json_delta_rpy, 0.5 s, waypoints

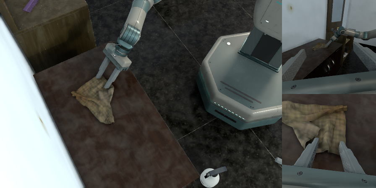R 664 -557 530, 59 -19 -78, -31 -95 0, 55. L 630 176 807, 4 -100 -7, -98 -5 21, 128. Camera 1133 -57 1664, -40 -25 -88, -55 83 1

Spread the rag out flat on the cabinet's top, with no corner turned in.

{"right": {"position": {"x": -74.9, "y": -4.7, "z": -1.1}, "rotation": {"roll": 0.1, "pitch": 0.3, "yaw": 0.2}}, "left": {"position": {"x": 0.2, "y": 0.0, "z": -0.1}}}
